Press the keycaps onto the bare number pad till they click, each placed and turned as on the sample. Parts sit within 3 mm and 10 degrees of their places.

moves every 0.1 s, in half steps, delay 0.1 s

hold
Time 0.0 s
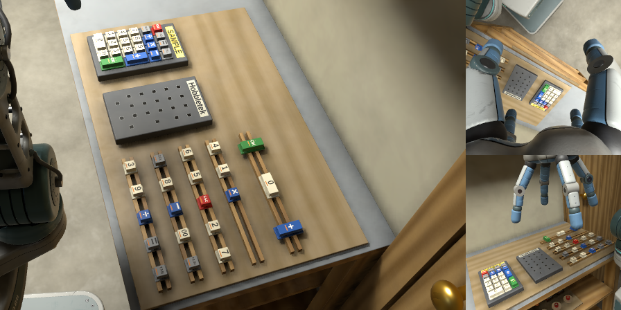C555 R429639409500600500489500599161t500407658i593500658m500593658r407500658e439602343

Ri503500499r497500499
Ri511500495r489500495
Ri518500490r482500490
Ri521500487r479500487
hold
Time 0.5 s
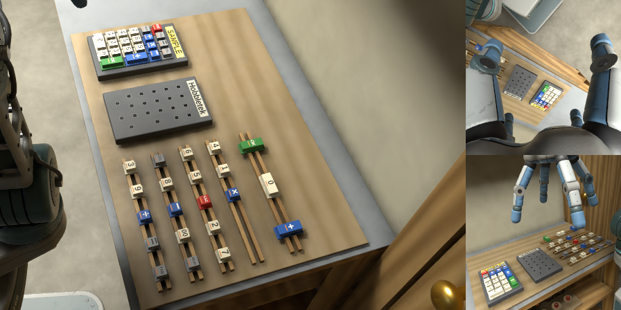C555 R429639409500600500489500599161t500407658i606500651m500593658r394500651e439602343

Ri512500491r488500491
Ri509500493r491500493
hold
Rt500501500i504500497m500499500r496500497
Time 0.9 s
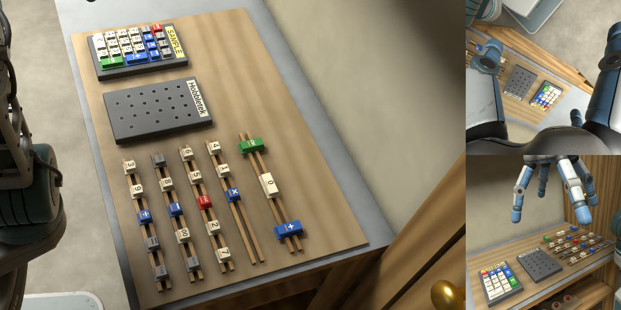C555 R429639409500600500489500599161t500407658i621500640m500593658r379500640e439602343

R513504495t500512500m500488500
R532512486500498500500
R559524476500496500500t500511499m500489499
R581532466500494500500t500511499m500490499
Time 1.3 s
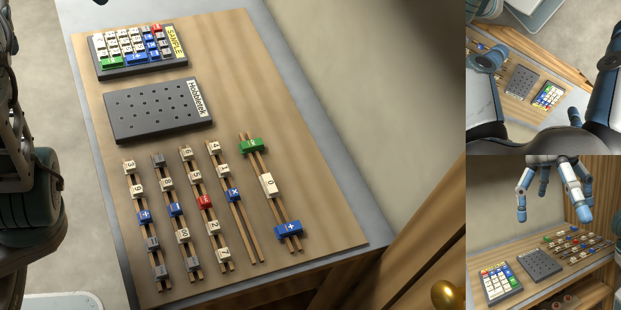C555 R434641407500600500488500599146t500418658i624500638m500583658r376500638e440602341

R595536459500492500500t500512500m500489500
R599538459500492500500t500512500m500488500
R599540459501494498500t500513500m500488500
R599540459501494498500t500512500m500488500
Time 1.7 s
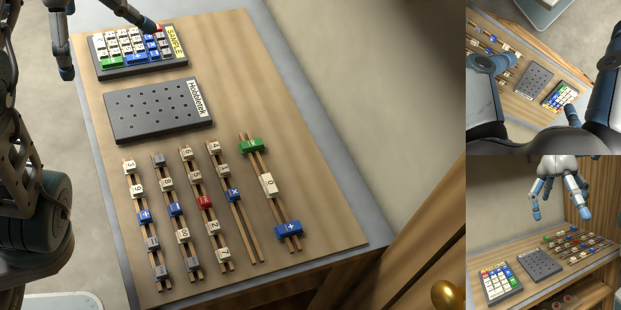C555 R453649399499600500483500598118t500433657i624500638m500570658r376500638e443602332

R599538459501494498500t500512500m500488500
R599538459500494500500t500512500m500488500
R599538461500494500500t500512500m500488500
R599538459500494500500t500512500m500488500
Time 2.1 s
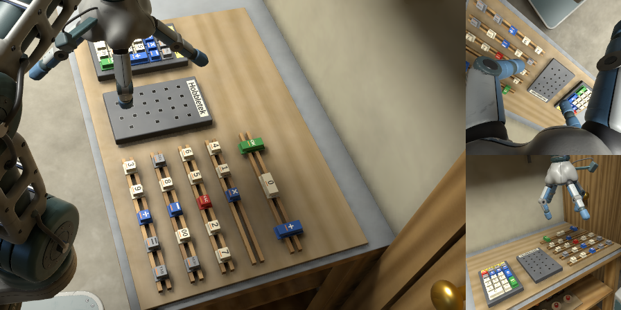C555 R474657391500600500478500598089t500448657i624500638m500556658r376500638e445602326

R599536459501494498500t500512500m500488500
R599536461501492498500t500505500m500488500
R599538461501492498500t500505500m500495500
R599540461501494498500m500494500
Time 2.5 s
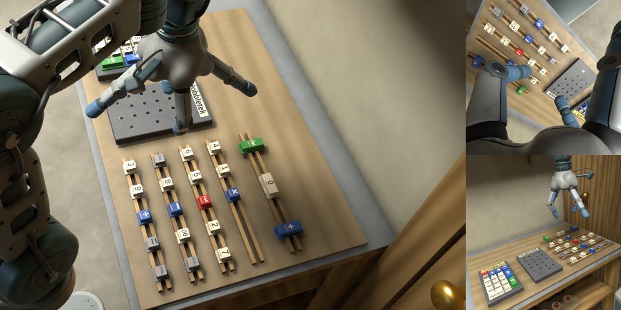C555 R495665383499600500472500596063t500460657i624500638m500542658r376500638e450602327

R599538461501494498500t500504499m500495499
R599538461501494498500t500509497i497500503m500486496r503500503
R590536466499494497500t500499500i500500499m500499500r500500499
R574530472499496497500t500497501
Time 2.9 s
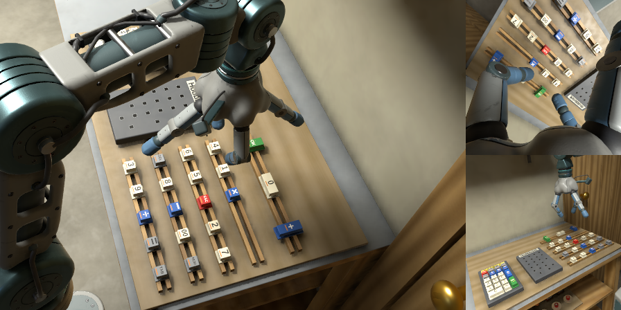C555 R516674375499600500468499595047t500467656i623500639m500533656r377500639e459604329

R552520482499496497500
R534512489
R517506497
R505502498501500498500
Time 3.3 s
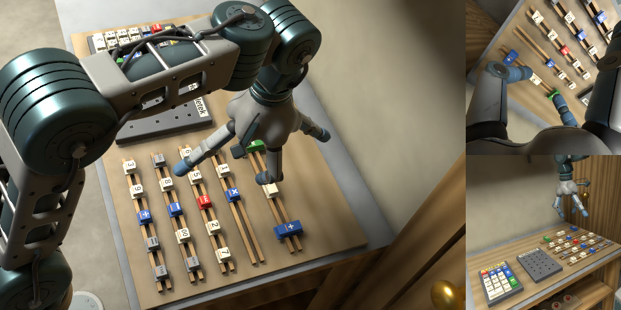C555 R526678371499600500465500594056t500463657i624500638m500537657r376500638e467606331

hold
hold
hold
hold
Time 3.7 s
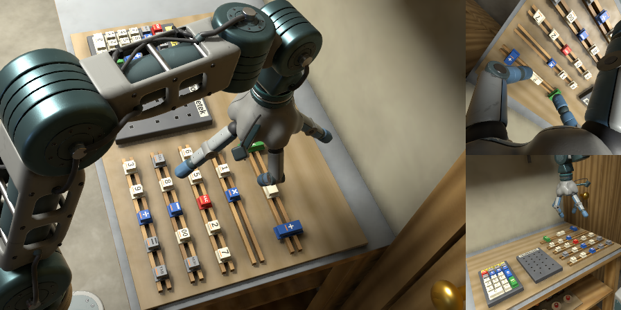C555 R526678371500600500465500594056t500463657i624500638m500537657r376500638e467606331

R501502503
R506514505
R515530511
R524550515
R530564522
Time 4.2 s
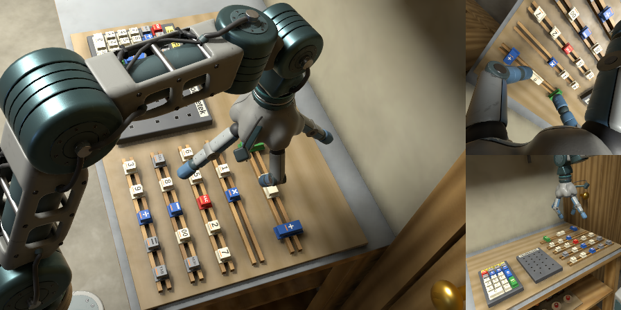C555 R528681372500600500465500594056t500463657i624500638m500537657r376500638e468607332

R531572523
R531570523
R527560518
R522548514
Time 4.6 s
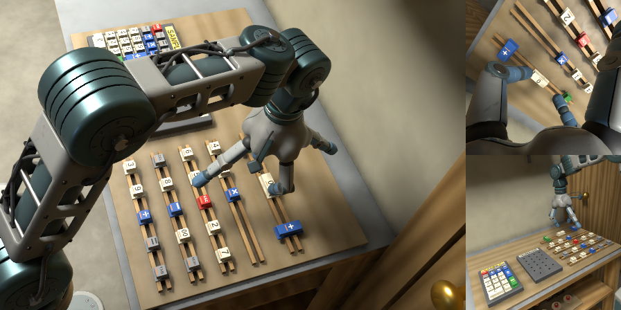C555 R534695377499600500465500594056t500463657i624500638m500537657r376500638e476612338

R515532511
R508518506501502498500
R504508502
hold
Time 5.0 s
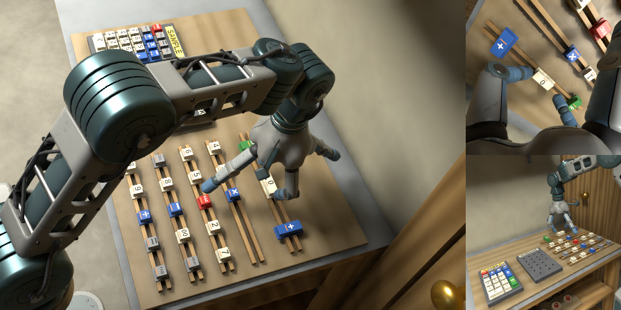C555 R537703379500600500466500594056t500463657i624500638m500537657r376500638e480615341

hold
hold
R500512500t500504500m500495500
R500524500
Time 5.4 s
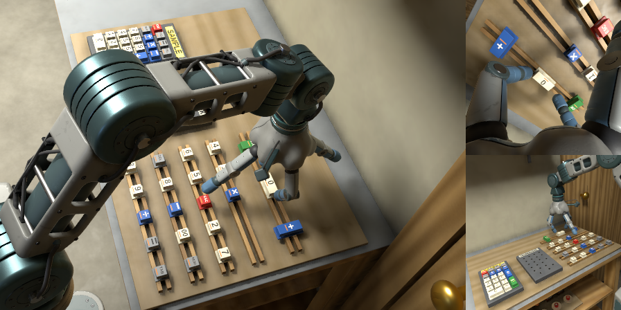C555 R538703379500600500466500594056t500463657i624500638m500537657r376500638e480616341

R500522500t500504500m500495500
R500514500t500504500m500495500
Rt500504500m500496500
Rt500501500m500498500
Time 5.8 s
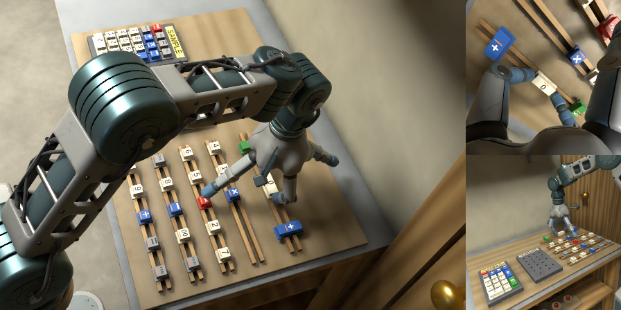C555 R538707379500600500466500594044t500468657i624500638m500531657r376500638e481616342

R500488500t500504499i498500502m500494498r502500502
R495474502i495500505r505500505
R480462511i493500506m500493498r507500506
R462456522i494500505r506500505
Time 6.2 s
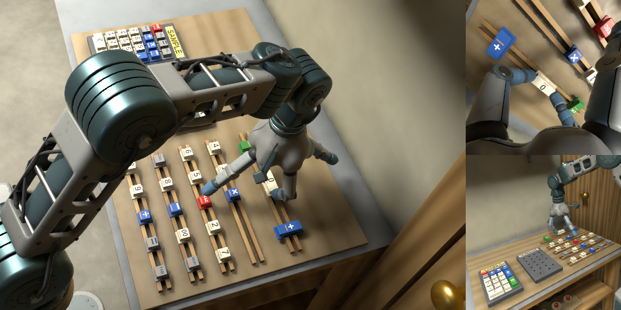C555 R537704380500600500466500594041t500470657i621500641m500529657r379500641e480616342

R433464538t500504499i495500504r505500504
R412478551i495500504r505500504
R401490559
R400496558
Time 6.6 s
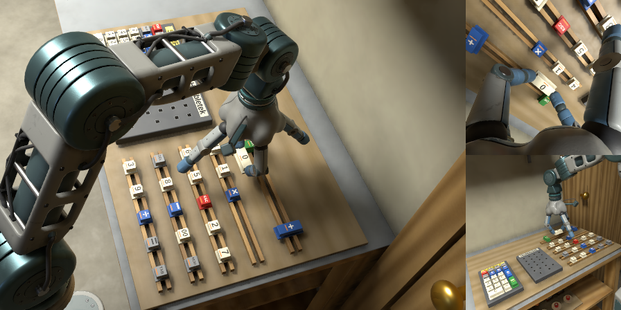C555 R522698388501600500466500594040t500470657i615500646m500529657r385500646e472610342

R400500558
R400500558i501500499r499500499
R400500558
R400500558
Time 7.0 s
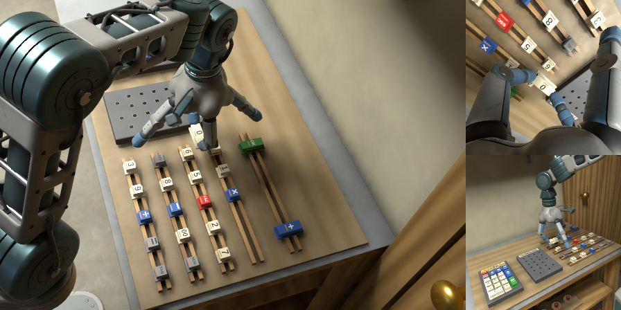C555 R501697400501600500466500594040t500470657i613500647m500529657r387500647e462607345

R400500556i497500502r503500502
R400500556
R400500556i496500503r504500503
R402500557
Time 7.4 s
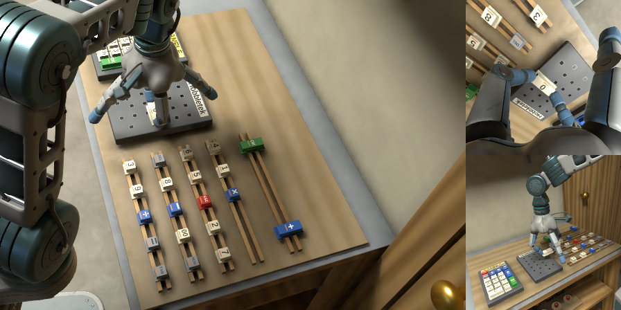C555 R479698412501600500466500594040t500470657i612500648m500529657r388500648e454605349

R417504549
R435508537
R462516520i501500499r499500499
R485520509
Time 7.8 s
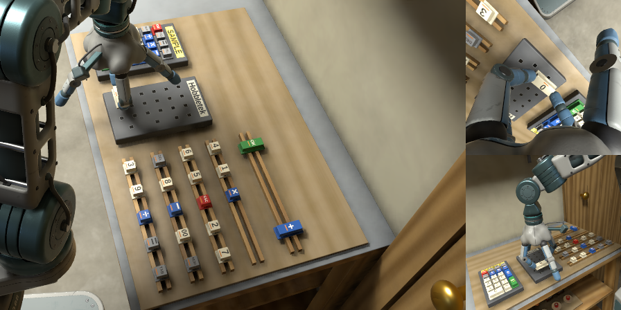C555 R463699421501600500466500594040t500470657i610500650m500529657r390500650e449605355

R497514501
R500506500i498500501r502500501
hold
Ri497500502r503500502
hold
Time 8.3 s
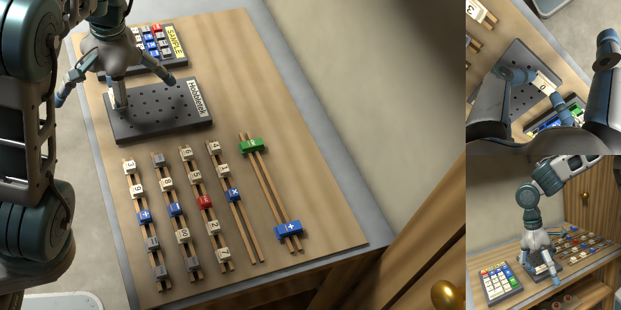C555 R462701421500600500466500594040t500470657i609500650m500529657r391500650e449606357

R502500501
R501504503
R500508504
R500510504
R502510501
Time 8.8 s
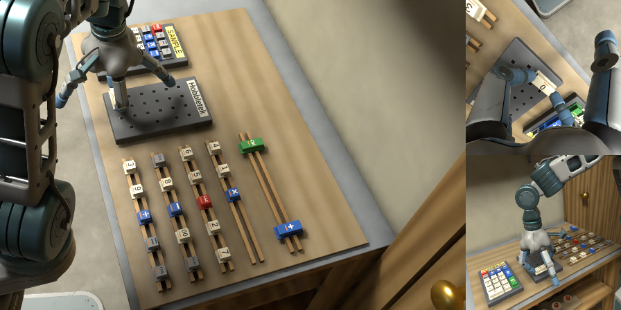C555 R462702422500600500466500594040t500470657i607500651m500529657r393500651e449606358

hold
R500502500
hold
hold
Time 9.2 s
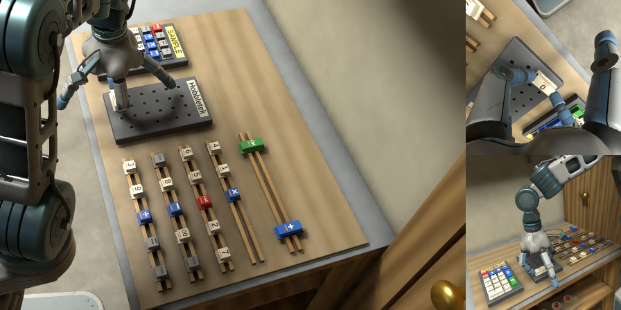C555 R462704422500600500466500594040t500470657i607500651m500529657r393500651e449606359

Rt500502499m500497499
Rt500501500m500501500
Rt500498500m500502500
Rt500496500m500504500
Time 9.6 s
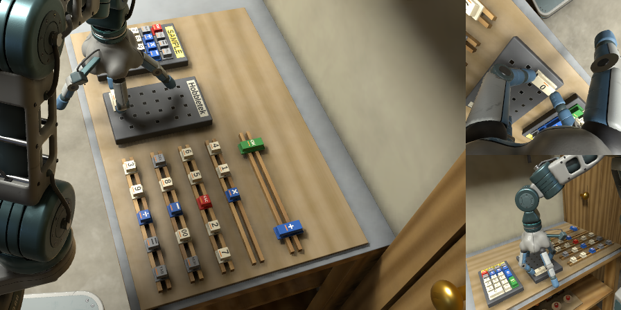C555 R462704422500600500466500594042t500469657i607500651m500530658r393500651e449606359

Rt500492500i505500497m500508500r495500497
Rt500494500i510500493m500506500r490500493
Rt500497500i512500491r488500491
Ri510500492r490500492
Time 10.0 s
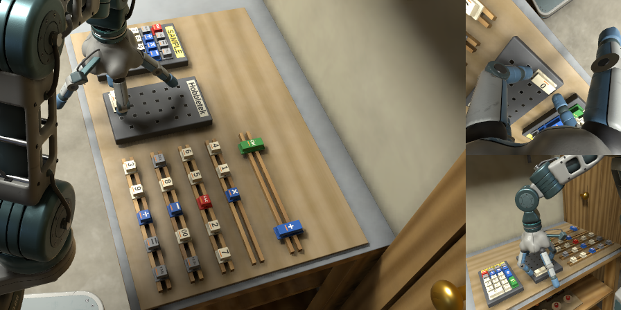C555 R462703422500600500466500594056t500462657i614500647m500537658r386500647e449606358

R501494498i508500494r492500494
R501484494
R506484476i503500497r497500497
R515492447
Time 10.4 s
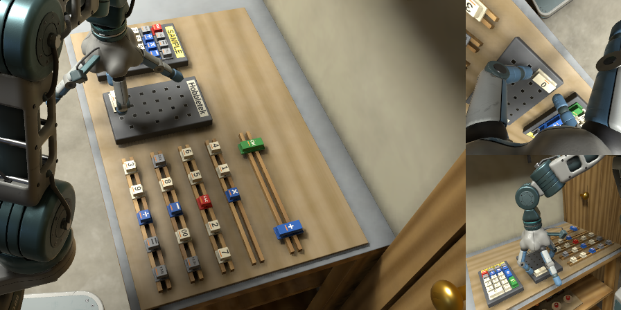C555 R462702421500600500466500594056t500462657i623500639m500537658r377500639e449606357

R518504445
R510514467
R502522495
R501528498
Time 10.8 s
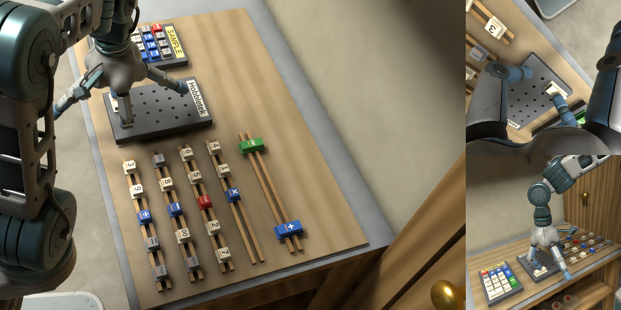C555 R465702413500600501466499594055t500462657i624500638m500536657r376500638e450604350

R502528496
Rm500504503
R501524494
Rm500506504
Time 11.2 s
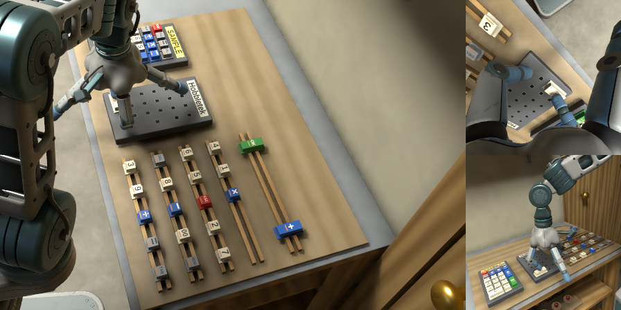C555 R465703414499600504466496594053t500462657i624500638m500534655r376500638e450604350

Rm500506505
R501520494t500506500m500502504
R502500495t500512500m500494503
R504482491t500512500m500493502
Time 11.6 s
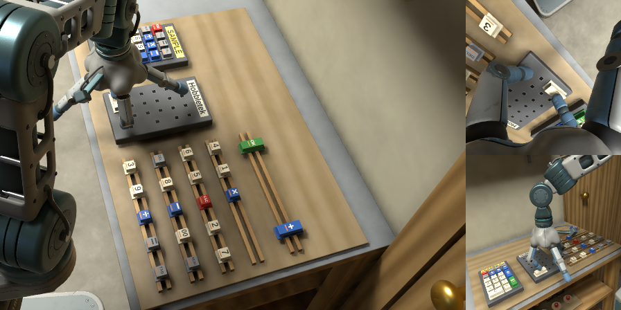C555 R465703413499600504466496594051t500466658i624500638m500535656r376500638e450604349

R514482482t500505500m500489501
R527488468t500503500m500495500
R550496446t500502499m500498499
R567498429t500506498i498500502m500494497r502500502e518500449
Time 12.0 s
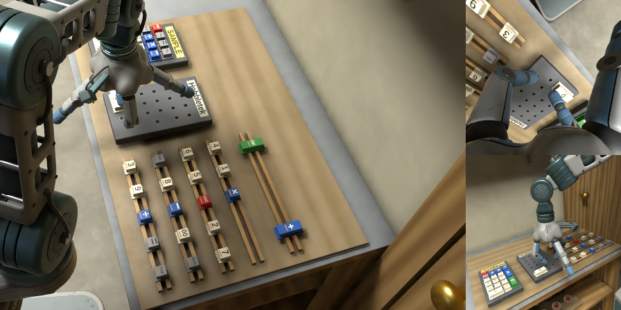C555 R469700408500600501466500594033t500474658i624500638m500526658r376500638e450604347

R573498419t500502499i500500499m500496499r500500499
R574500417t500502499i497500502m500494498r503500502
R575500420i495500504m500496499r505500504
R575500420t500498501i501500499m500503501r499500499
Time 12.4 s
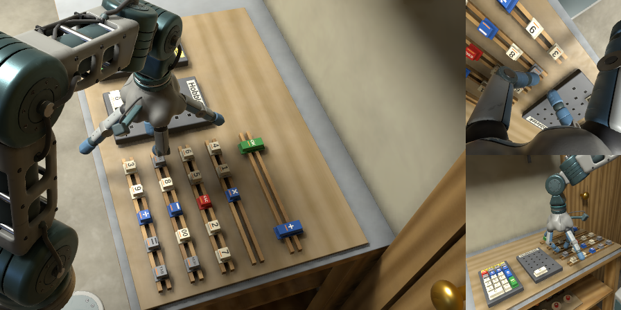C555 R485700392500600500466500594024t500478656i622500640m500521656r378500640e454604336

R576500418m500504502
R573502421
R563510432r498500498
R550518446i501500499
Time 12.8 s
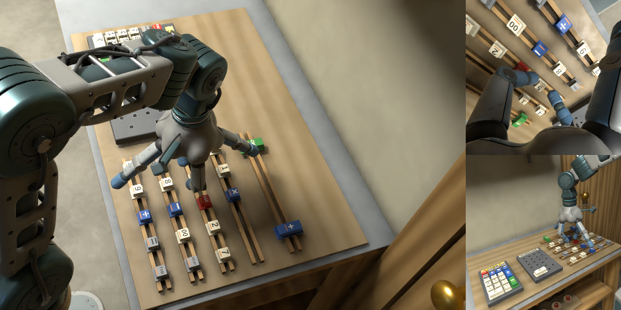C555 R501700375500600500466500594029t500476657i623500639m500524657r377500639e457604328

R533518464
R519514478
R509506491
R503502497
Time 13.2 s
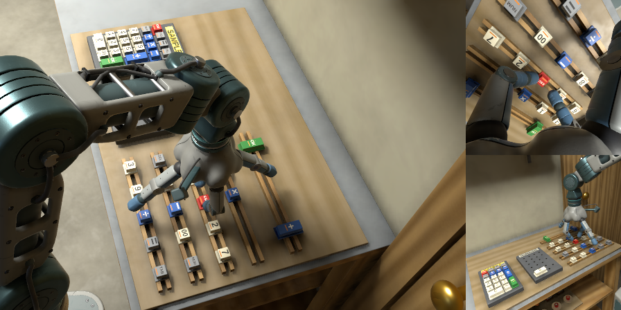C555 R507703369500600500466500594029t500476657i624500638m500524657r376500638e460605326

hold
hold
R500512500t500504500m500496500
R500522500
R500520500t500504500m500496500
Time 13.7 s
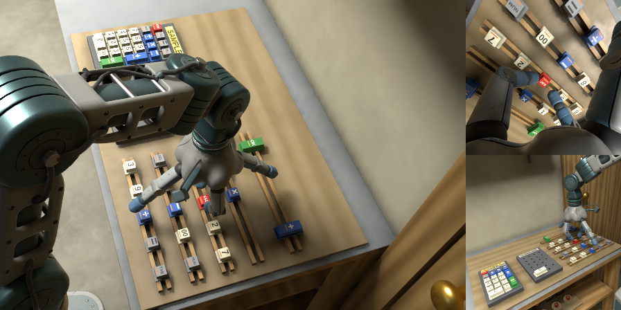C555 R508704368500600500466500594028t500477657i624500638m500524657r376500638e460605326

R500512500t500504500m500496500
R500506500t500504500m500496500
R500502500t500499500m500499500
R500488500t500503499i497500502m500495498r503500503
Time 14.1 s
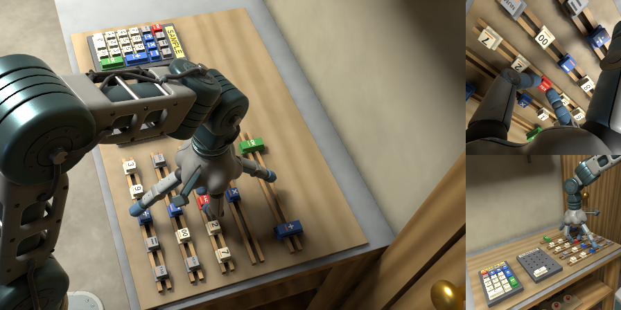C555 R508707369500600500466500594017t500482657i624500638m500518657r376500638e461605327

R498474504i493500506m500494497r505500505
R496462520r507500506
R490458542t500503499i494500505r507500505
R484466570i493500505r506500505
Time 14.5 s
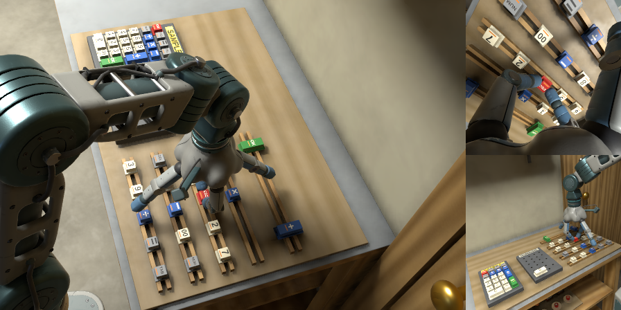C555 R507703370500600500466500594015t500483657i619500642m500517656r380500642e460605326

R481478592i493500505r507500505
R478490604i493500505r507500505
R476498608i494500504r503500502
R475500605r503500502
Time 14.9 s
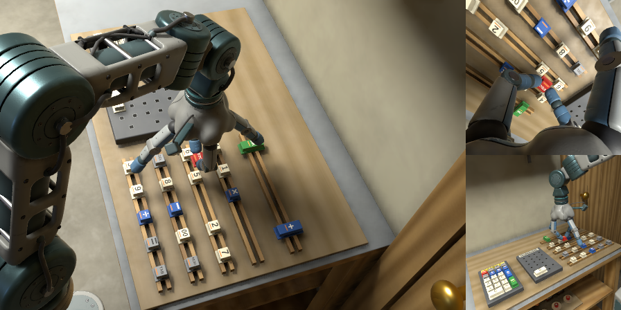C555 R503697388500600500466500594015t500483657i611500648m500517656r388500648e460605336

R478500604
R478500604
R475500605
R475500605
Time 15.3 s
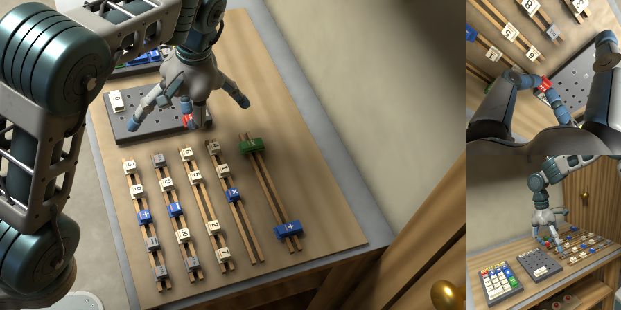C555 R498697410500600499466500594015t500483657i608500650m500517656r391500650e462609352

R477500601
R481504588
R485510568
R492516538
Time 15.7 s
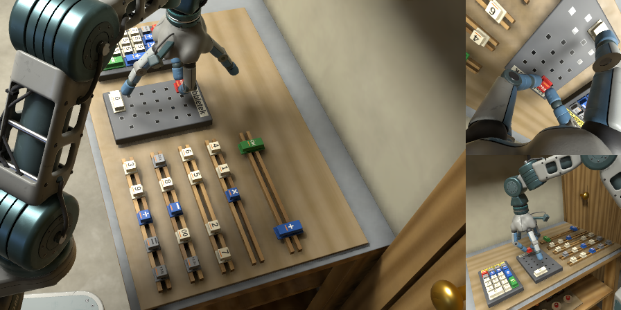C555 R493698430500600499466501594015t500483657i608500650m500517656r391500650e462614368

R498520514
R501514503
hold
hold
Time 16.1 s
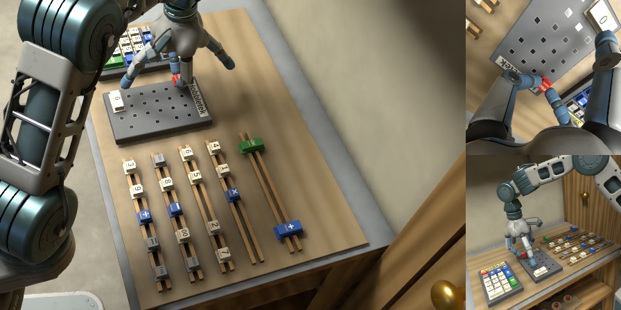C555 R492701436500600500466500594015t500483657i608500650m500517656r391500650e462616373

hold
R500504500
R500508500
R500512500
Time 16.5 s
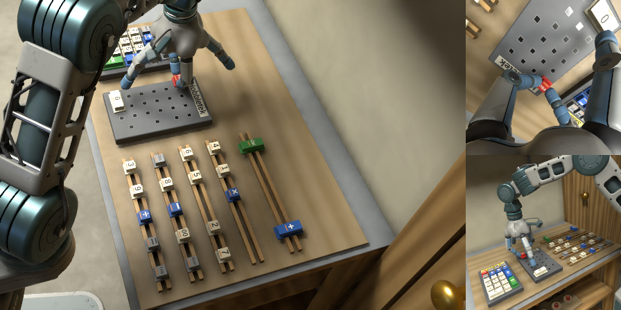C555 R492702436500600500466500594015t500483657i608500650m500517656r391500650e462616373

R499510497
R499506497t500504498m500497499r501500501
R500506500
hold
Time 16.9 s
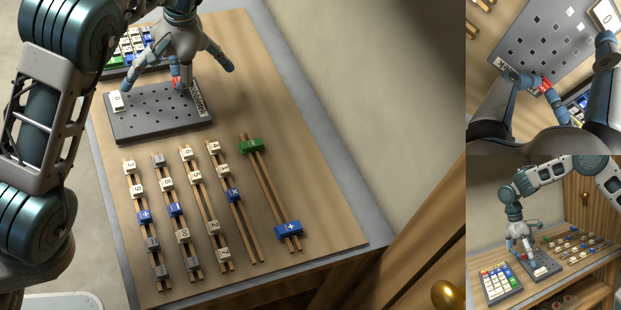C555 R491703435500600500466500594014t500483657i608500650m500516656r391500650e462616373

Rr498500498
hold
Rt500501499m500498499r499500499
R500498500t500499500m500499500r501500501
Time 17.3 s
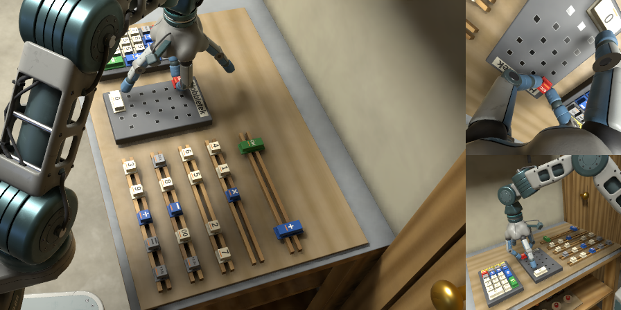C555 R492704436500600500466500594015t500484656i608500650m500517657r390500649e462617373

Rt500498500m500502500r502500502
Rt500496500m500504500
Rt500494500i505500497m500506499r496500498
Ri510500493m500505500r492500494
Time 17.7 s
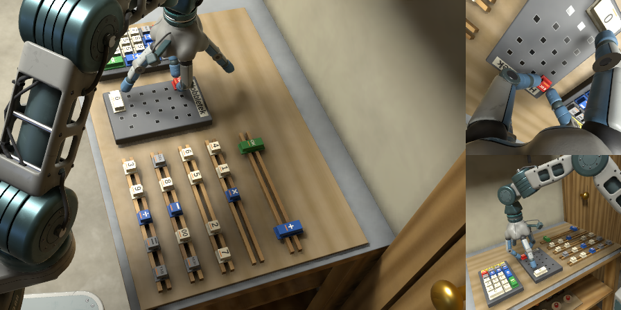C555 R492703436500600500466500594021t500481656i608500650m500520657r391500651e462616373

Rt500496501i512500491r490500492
Ri511500492r491500493
R501494498i508500494r492500493
R502484496
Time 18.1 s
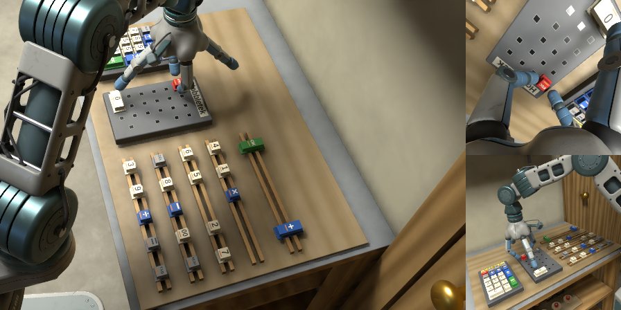C555 R492703436500600500466500594029t500476657i621500641m500524657r381500643e462616373

R505482485i502500498r496500496
R511492465
R512504464
R507514479
